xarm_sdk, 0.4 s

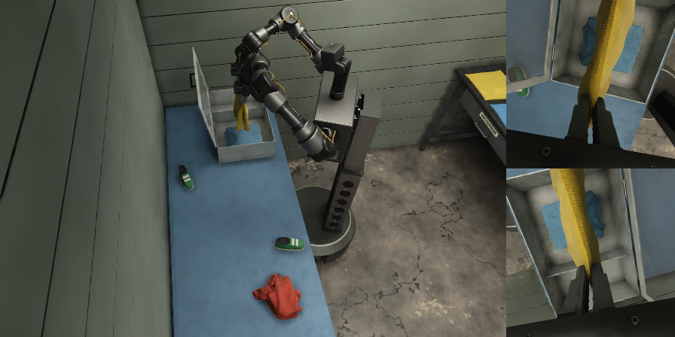R 557 -148 398, 10 10 -99, 92 37 13, 7. L 509 -26 399, 15 1 -99, -92 -37 -14, 7. Base. Camera 116 1397 1772, 14 -59 -80, -97 -23 0
right.set_servo_cartesian([557.0, -148.4, 398.1, 172.4, -3.2, 112.5])
right.set_gripper_position(52)
left.set_servo_cartesian([508.7, -26.0, 398.6, -171.9, -2.9, -68.4])
left.set_gripper_position(55)
base.move(0.0, 0.0, 0.0)

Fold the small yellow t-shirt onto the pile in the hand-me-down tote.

right.set_servo_cartesian([557.5, -145.8, 397.9, 172.4, -3.1, 112.4])
right.set_gripper_position(51)
left.set_servo_cartesian([509.0, -23.3, 398.4, -171.9, -3.0, -68.5])
left.set_gripper_position(47)
base.move(0.0, 0.0, -0.8)
